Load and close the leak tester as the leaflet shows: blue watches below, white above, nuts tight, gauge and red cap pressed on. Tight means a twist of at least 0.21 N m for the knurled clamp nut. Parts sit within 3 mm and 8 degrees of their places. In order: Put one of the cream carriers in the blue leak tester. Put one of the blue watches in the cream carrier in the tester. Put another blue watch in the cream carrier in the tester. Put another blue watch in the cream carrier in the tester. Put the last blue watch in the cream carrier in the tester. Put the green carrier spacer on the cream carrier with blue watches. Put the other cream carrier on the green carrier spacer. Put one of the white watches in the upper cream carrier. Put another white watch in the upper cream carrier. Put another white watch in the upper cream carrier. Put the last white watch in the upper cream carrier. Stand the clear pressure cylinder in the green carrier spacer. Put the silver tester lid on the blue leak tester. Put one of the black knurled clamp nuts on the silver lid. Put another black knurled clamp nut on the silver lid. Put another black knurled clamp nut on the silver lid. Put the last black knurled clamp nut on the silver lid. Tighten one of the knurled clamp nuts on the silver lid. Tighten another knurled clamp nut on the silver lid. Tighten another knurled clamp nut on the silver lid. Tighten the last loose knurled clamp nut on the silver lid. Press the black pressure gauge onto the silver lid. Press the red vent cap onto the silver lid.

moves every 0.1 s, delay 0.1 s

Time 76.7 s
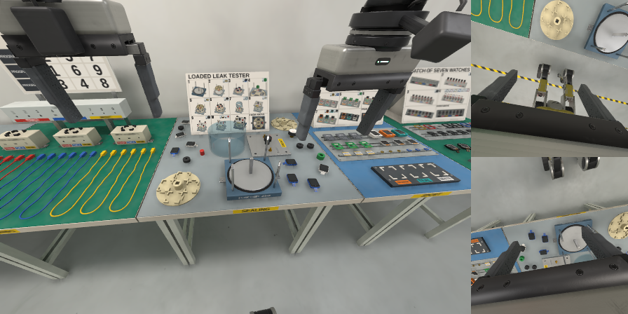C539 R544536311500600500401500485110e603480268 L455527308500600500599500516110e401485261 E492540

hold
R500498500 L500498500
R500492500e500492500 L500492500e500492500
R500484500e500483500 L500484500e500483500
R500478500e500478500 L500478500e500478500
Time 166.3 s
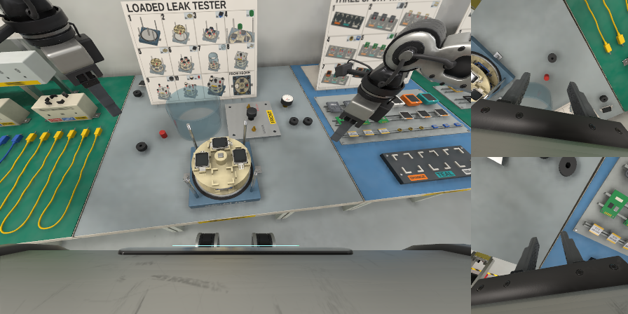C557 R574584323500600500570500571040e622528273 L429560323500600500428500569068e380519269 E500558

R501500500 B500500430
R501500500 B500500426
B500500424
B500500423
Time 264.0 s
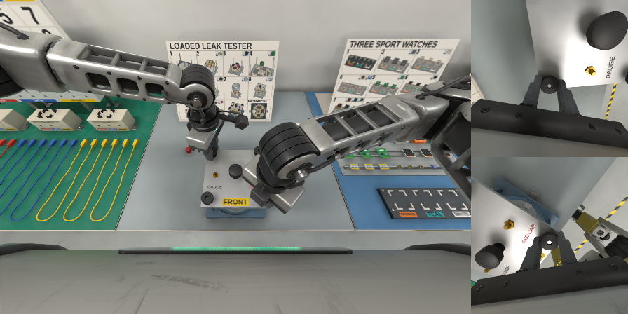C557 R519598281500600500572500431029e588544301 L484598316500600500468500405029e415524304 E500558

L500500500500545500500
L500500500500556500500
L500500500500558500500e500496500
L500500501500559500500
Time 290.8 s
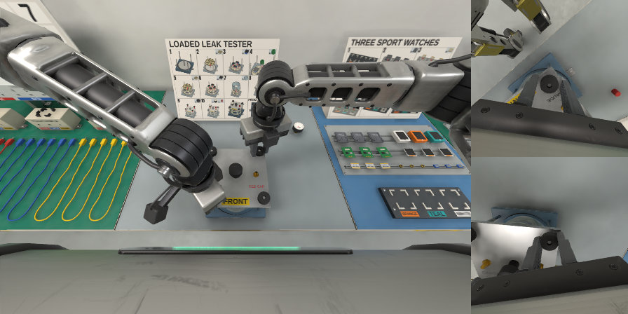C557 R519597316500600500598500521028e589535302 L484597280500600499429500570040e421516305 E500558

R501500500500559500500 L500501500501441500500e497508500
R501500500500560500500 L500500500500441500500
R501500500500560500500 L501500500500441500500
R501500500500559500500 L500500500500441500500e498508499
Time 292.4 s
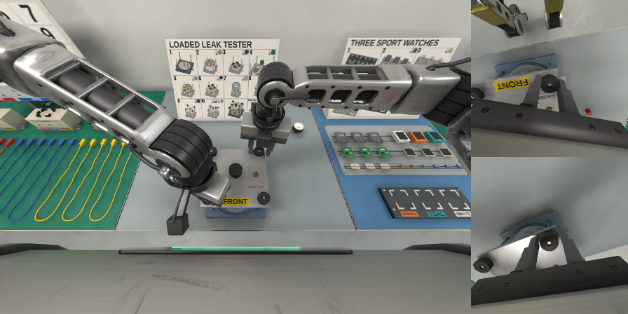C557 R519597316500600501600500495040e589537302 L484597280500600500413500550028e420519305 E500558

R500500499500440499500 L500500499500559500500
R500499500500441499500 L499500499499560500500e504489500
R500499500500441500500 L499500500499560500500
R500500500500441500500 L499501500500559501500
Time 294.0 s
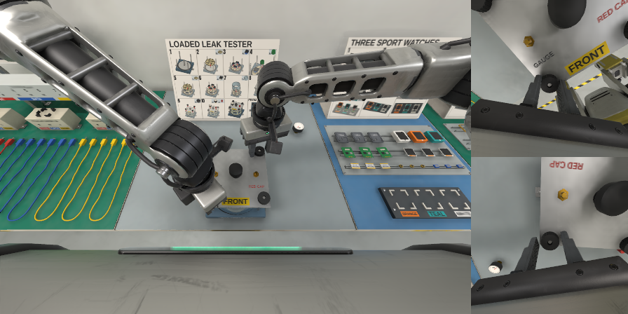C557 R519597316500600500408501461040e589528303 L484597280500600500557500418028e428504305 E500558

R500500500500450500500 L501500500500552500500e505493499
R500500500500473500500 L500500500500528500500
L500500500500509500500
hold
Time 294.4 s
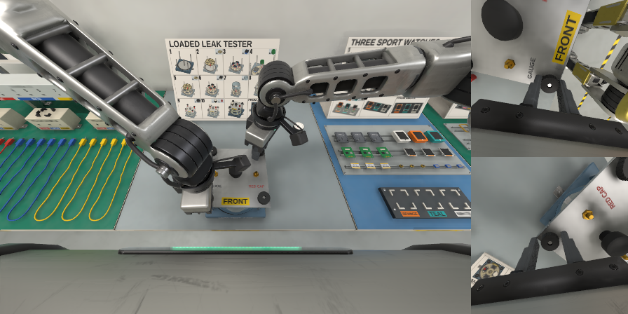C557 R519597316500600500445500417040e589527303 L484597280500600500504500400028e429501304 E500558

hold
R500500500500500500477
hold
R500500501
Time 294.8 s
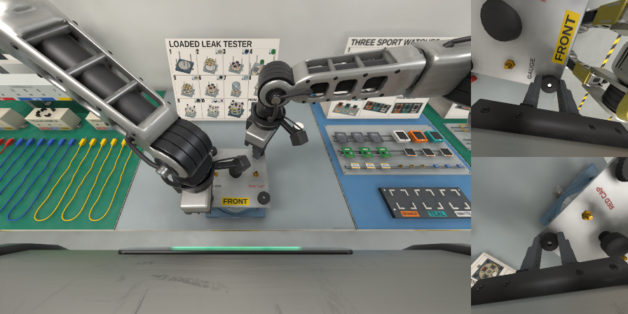C557 R519597315500600500445500416028e589527303 L484597281500600500503500400028e429501304 E500558

hold
R500500501500510500500
R500500501500533500500e498497501
R500500501500551500500
R500500501500558500500
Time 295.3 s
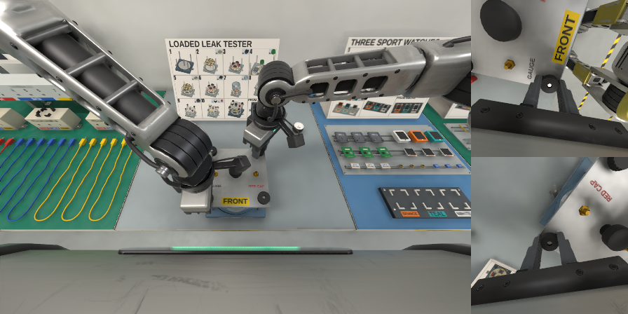C557 R519596316500600500428500431028e588526304 L484596281500600500503500400028e429501304 E500558

R500500501500560500500
R500500501500561500500
R501500502500560500500
R501500502500560500500
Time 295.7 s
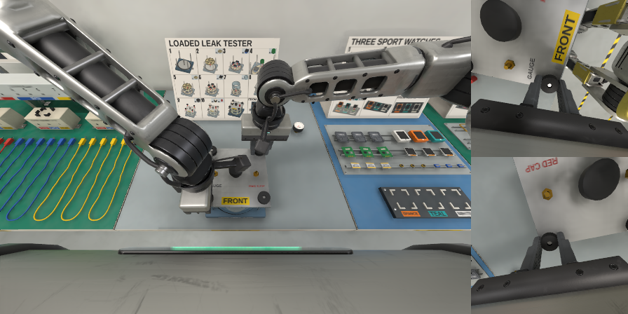C557 R519596315500600500401500512028e588528304 L484596281500600500502500400028e429501304 E500558

R501500502500560500500
R501500501501560500500
R501500501501561500500
R502500501501561500500
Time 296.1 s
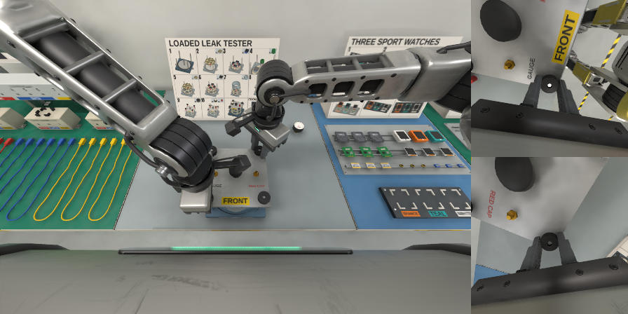C557 R518596315500600500447500585028e589530303 L484596280500600500502500400028e429501304 E500558

R502500501501560500500e501502499
R502500501501560500500
R502500501501560500500
R502500500501560500500
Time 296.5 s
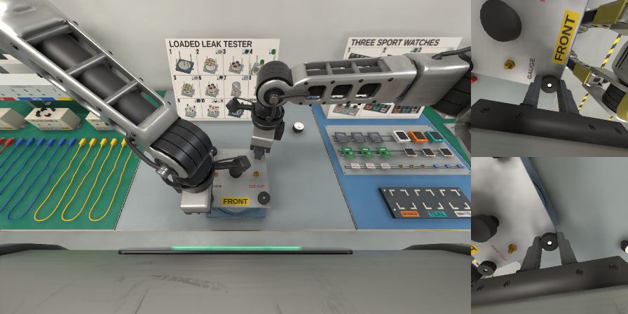C557 R518597316500600500534500594028e589533303 L484597280500600500502500400028e429501304 E500558

R502500500501560500500
R502500500501560500500
R501500500500560500500e501503499
R501500500500560500500
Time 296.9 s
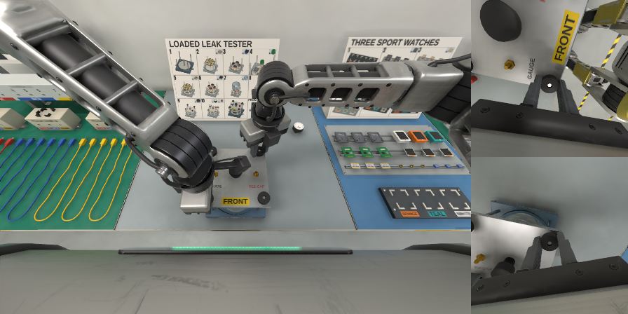C557 R519597316500600500595500533028e589536302 L484597280500600500502500400028e429501304 E500558

R501500500500560500500
R501500499500560500500
R501500500500560500500
R500500500500561500500
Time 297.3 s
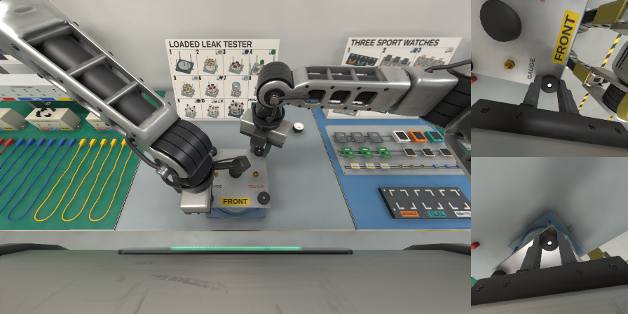C557 R519597316500600500585500447028e589538302 L484597280500600500502500400028e429501304 E500558

R501500501500553500500
R500500500500529500500
hold
R499500500
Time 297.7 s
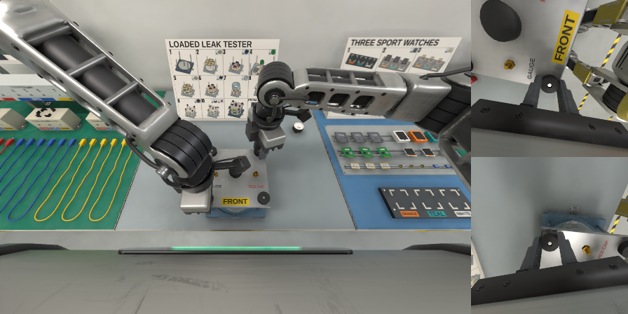C557 R519597316500600500532500405028e589541301 L484597280500600500502500400028e429501304 E500558

hold
R499500500500501500512 L500500500500500500512
hold
hold
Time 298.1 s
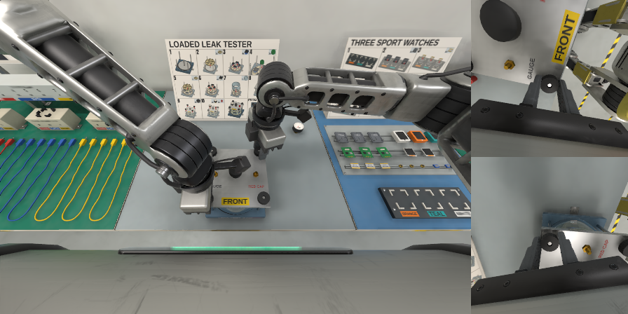C557 R519597316500600500531500405040e589541301 L484597280500600500502500400040e429501304 E500558

hold
R500497500e501495501 L500497500
R500489500 L500490500
R503484502500499500500 L498485503500498500500
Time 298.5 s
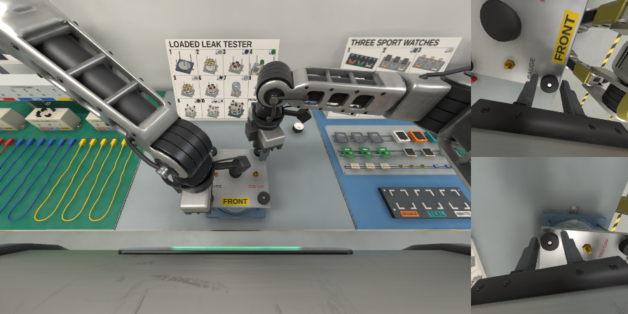C557 R519596316500600500530500405040e589540301 L484596280500600500502500400040e429501304 E500558

R509484509500496500500 L495484510500492500500
R518488519500492500528 L489488521500484500504
R530495531500486500500 L482494535500474500500
R539499539500482500500 L476499546500465501500e469501487
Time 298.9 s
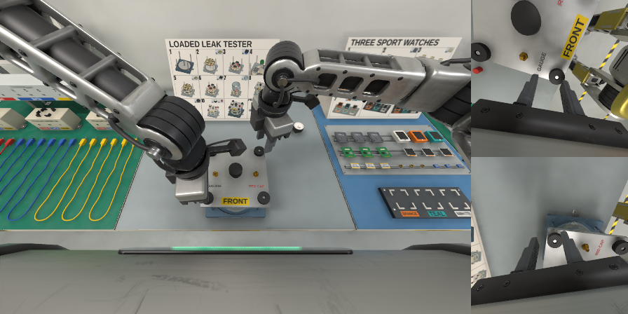C557 R523590320500600501536500407052e592536301 L481590285500600500515500401040e422497300 E500558

R543500544500481500500 L473501552500460501500e472502487
R544502545500480500500 L473504555500458500500e470514490
R545506545500479500500 L472512556500458500500e477524496
R545514546501479500500 L472523555501458500500e485532501
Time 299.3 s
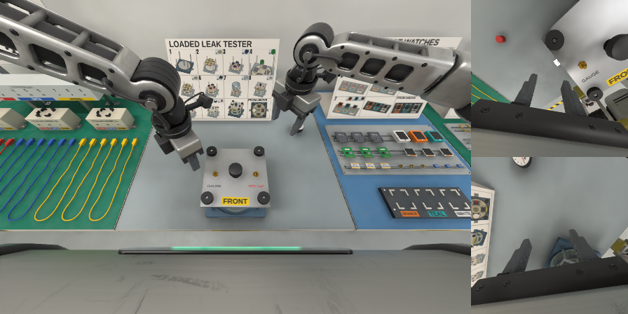C557 R541590339500600500561500421068e599534297 L470590307500600500567500426044e408500295 E500558

R545529546501479500500 L472536554501459501500e492535505
R542541542500480499500 L474545550500462500500e503535510
R534547534500484499500 L479548542501468500500e509530511
R524545524501488499500 L486543530501478501500e511528510
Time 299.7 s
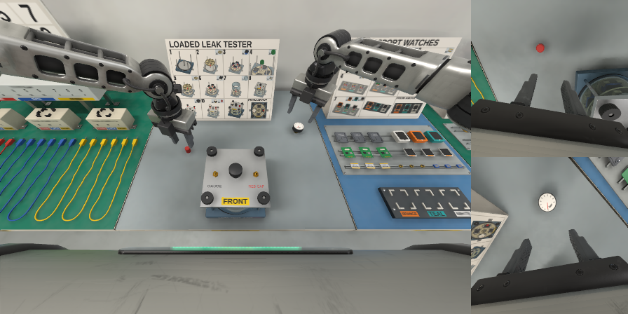C557 R560601358500600499582500443068e598537297 L458605330500600499598500478044e405515297 E500558

R513534513501493500500 L493532515501489500500e505526505
R504521505501497500500e494507500 L499519506501496500500e501519501
Re497505501 L501508501501499500500
R499502501 L501502500
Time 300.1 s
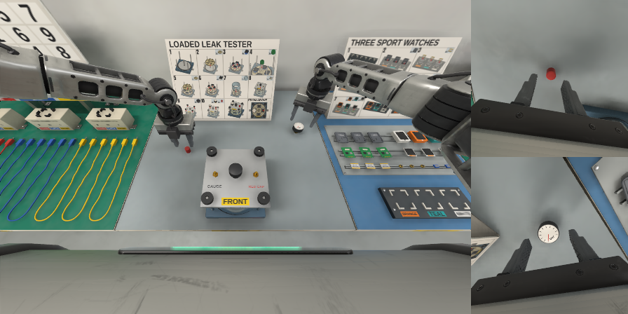C557 R567616365500600500588500453068e592543299 L453619339500600499600500501044e407525299 E500558

hold
hold
hold
R500508500
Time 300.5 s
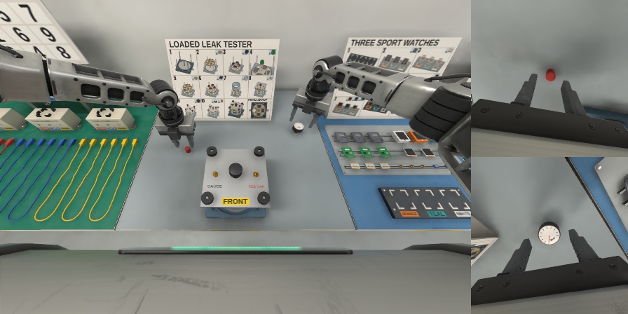C557 R567617365500600500588500453068e591544299 L453620339500600500600500500044e407526299 E500558

R499516500
R499519500
R499517500
R500511500
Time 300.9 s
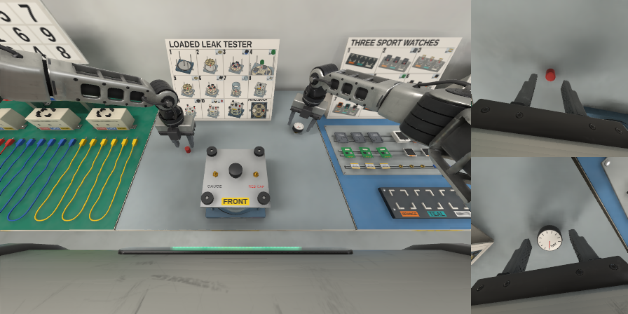C557 R567623365500600500588500453068e589546300 L453620339500600500600500500044e407526299 E500558

R500505500500500500460
R500502500500500500460
R500500500500500500460
R500500500500500500460
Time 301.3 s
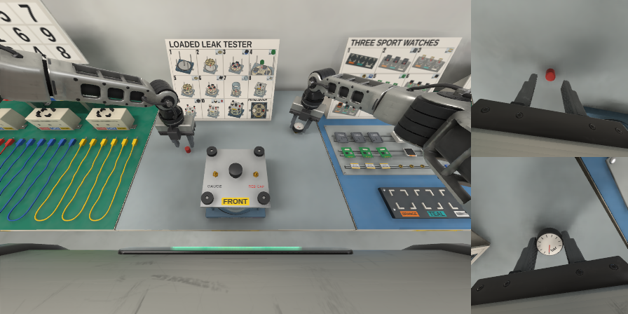C557 R567625365500600500588500453042e588548300 L453620339500600500600500500044e407526299 E500558

R500500500500500500490
R500500500500500500490
R500500500500500500490
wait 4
R500492500
R498481499
R492465494
R484453487
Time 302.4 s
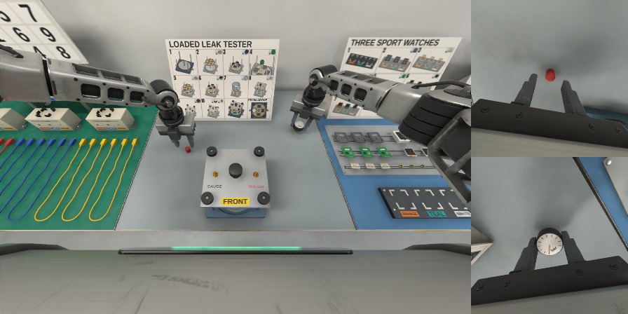C557 R567621365500600500588500453042e590546300 L453620339500600500600500500044e407526299 E500558

R472446476
R460443467
R454443462
R452445460
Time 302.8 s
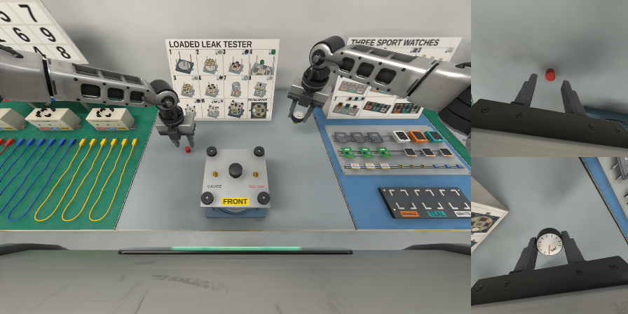C557 R555599355500600501588500453042e598536297 L453620339500600500600500500044e407526299 E500558

R450456458499501500500
R450469458
R450484459e481491512
R450494459
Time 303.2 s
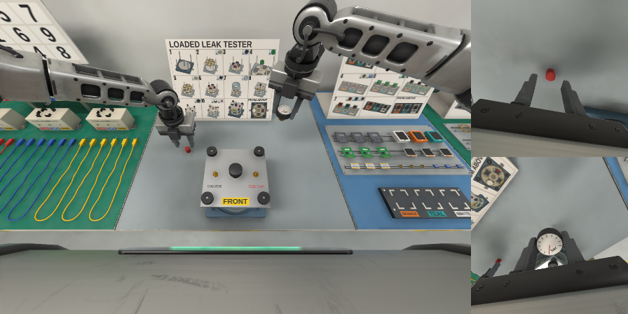C557 R534580338501600501588500452042e595530300 L453620339500600500600500500044e407526299 E500558

R450499458
R450500458
R450500459
R451500460
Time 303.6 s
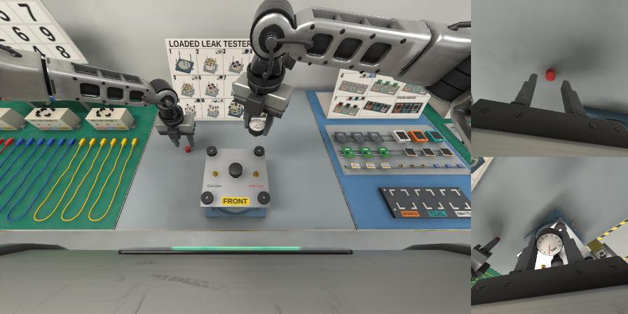C557 R512578319501600501588500452042e583528306 L453619339500600500600500500044e407526299 E500558

R454500461
R459499465
R469499474
R481500484500501500500
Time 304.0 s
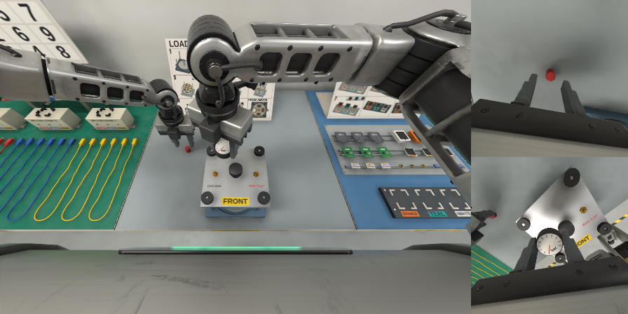C557 R492578303501600500588500452042e564529310 L453619339500600500600500500044e407526299 E500558

R492500493
hold
hold
hold
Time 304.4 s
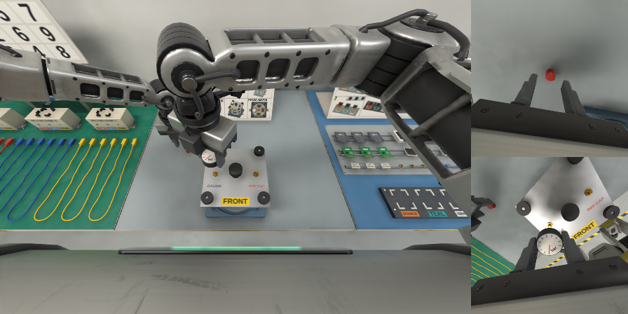C557 R487578298501600500587500451042e558528310 L453619339500600500600500500044e407526299 E500558

hold
R500510500500500501500 L501508501
R500520499 L502516501
R500522499 L502518500
R500518500 L501516500e507506503
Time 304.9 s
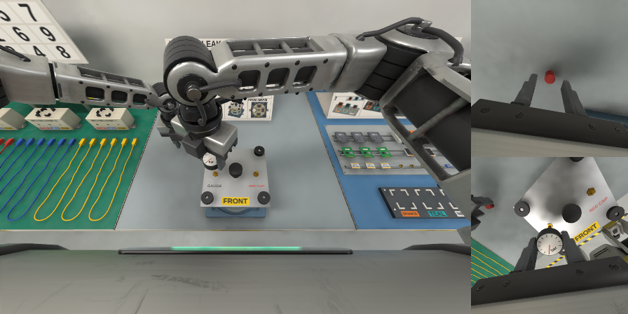C557 R487582298500600500587500451042e558531310 L454623339500600499600500500044e408528300 E500558

R500513500 L500511500501500500500
R500509500 L500505500501500500460
R500508500 L500502500500500500460
R500506500 L500500500500500500460
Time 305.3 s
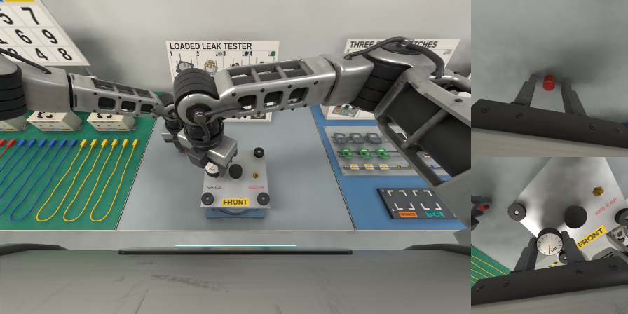C557 R487591298500600500587500451042e558535310 L454629339500600500600500500042e410531301 E500558

R500507500 L500500500500500500482
R500508500
R500509500499500500500
R500510500
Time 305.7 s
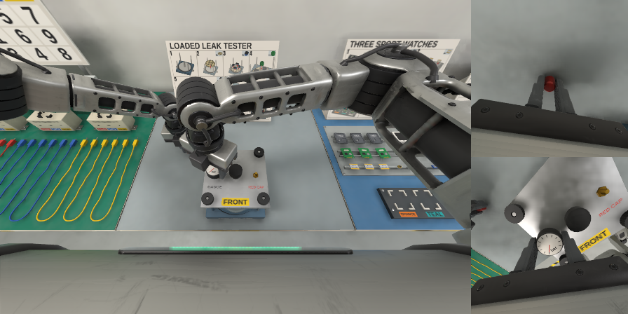C557 R487593298500600500587500451042e558537310 L454629339500600500600500500019e410531301 E500558

R500512500
R500513500
hold
hold
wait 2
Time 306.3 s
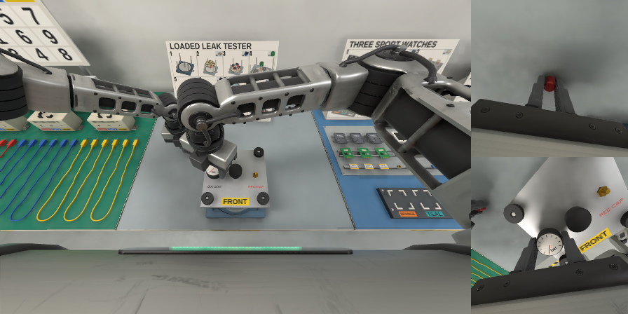C557 R487594298500600500587500451042e558537310 L454629339500600500600500500019e410532301 E500558

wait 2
R500508500
R500504500
R500500500 L499500501
R500498500
hold
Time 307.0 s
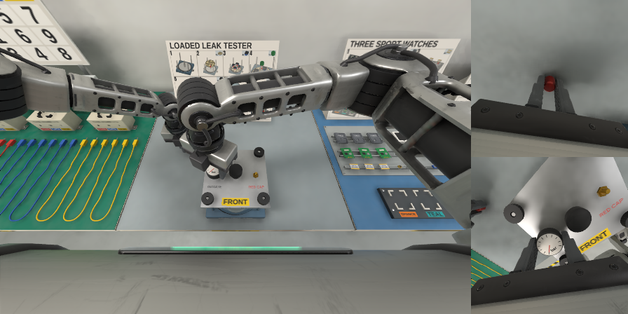C557 R487594298500600500587500451042e559537310 L454629339500600500600500500019e410531301 E500558

R500497500
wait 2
R500497500500500500511
hold
R500499500
hold
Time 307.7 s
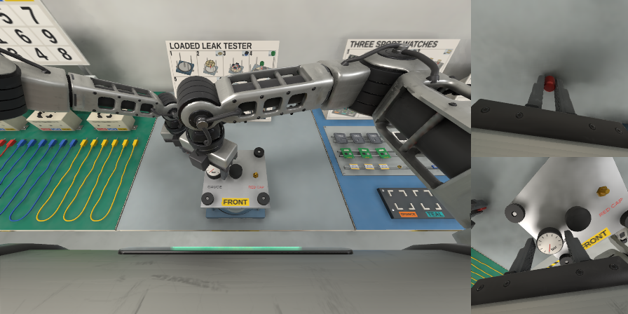C557 R487593298499600500587501451053e559537310 L454629339500600500600500500019e410531301 E500558

R500497500
R500489499
R505484501500498500500 L500496500
R512483503500495500500 L500488500
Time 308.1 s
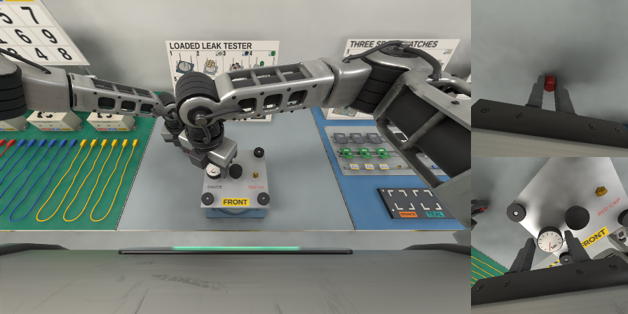C557 R487591298499600500587500451053e559536310 L454629339500600500600500500019e410531301 E500558

R524487507500490500500 L503474498500501500500
R539494512500483500500 L507458495500503500500
R551499515500478500500 L518448489500506500500
R556500516500476500500 L532443480500511500500
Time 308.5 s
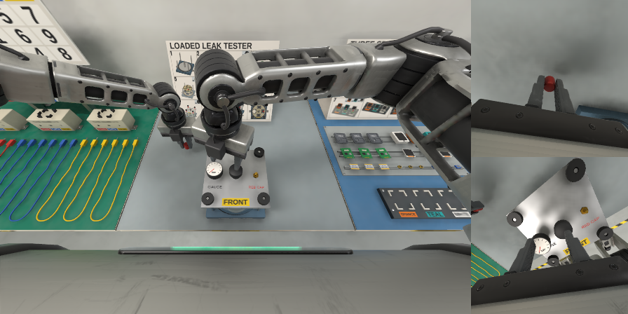C557 R498585301499600500594501466053e570532309 L455618338500600501600500498019e408525299 E500558

R558500516500475499500 L543444471499516500500e512467503
R558500517500474499500 L550446466499519500500
R558501517500474500500 L553455464499520501500
R558500517500474500500 L554469464500520501500
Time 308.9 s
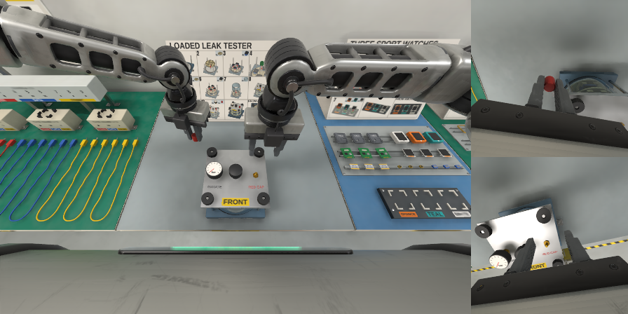C557 R523585309500600500600500503053e595531300 L473593327500600501597500477019e411511300 E500558

R558501517500474499500 L555483464500520500500
R558501517500475499500 L554494464499520500500e546494513
R558500516500475500500 L553499465499519499500e549496510
R557500516500474500500 L551500467500518499500e548500507
